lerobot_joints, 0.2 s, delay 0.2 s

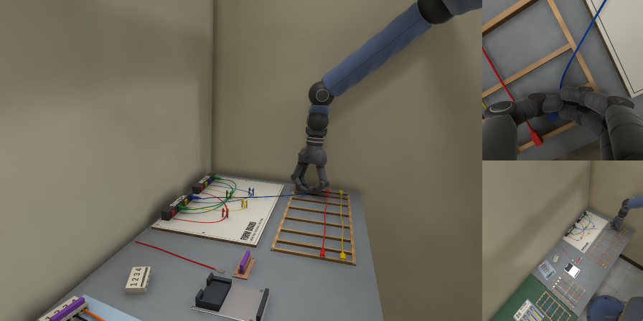R joints 67 94 -110 90 -45 8 129, 389 -841 8, 5 12 -99, 74 -67 -4, 0, tips 0 -11 157, 15 5 159, -15 5 160. Torso joints 863. Base. Camera 538 329 446, 8 -96 -27, -99 -10 4
{"j1.pos": 66.8, "j2.pos": 93.8, "j3.pos": -109.6, "j4.pos": 89.8, "j5.pos": -44.8, "j6.pos": 8.0, "j7.pos": 129.0, "grip.pos": 0, "thumb_x.pos": 0.0, "thumb_y.pos": -11.2, "thumb_z.pos": 156.8, "index_x.pos": 15.2, "index_y.pos": 5.0, "index_z.pos": 159.3, "middle_x.pos": -15.2, "middle_y.pos": 4.8, "middle_z.pos": 159.9, "t1.pos": 863.3, "forward.pos": 0.0, "left.pos": 0.0, "turn_left.pos": 0.0}

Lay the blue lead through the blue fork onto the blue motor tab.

{"j1.pos": 67.6, "j2.pos": 95.1, "j3.pos": -107.2, "j4.pos": 91.5, "j5.pos": -48.2, "j6.pos": 7.2, "j7.pos": 127.2, "grip.pos": 0, "thumb_x.pos": 0.0, "thumb_y.pos": -8.5, "thumb_z.pos": 156.1, "index_x.pos": 15.2, "index_y.pos": 1.6, "index_z.pos": 157.5, "middle_x.pos": -15.2, "middle_y.pos": 1.6, "middle_z.pos": 158.1, "t1.pos": 863.4, "forward.pos": 0.0, "left.pos": 0.0, "turn_left.pos": 0.0}
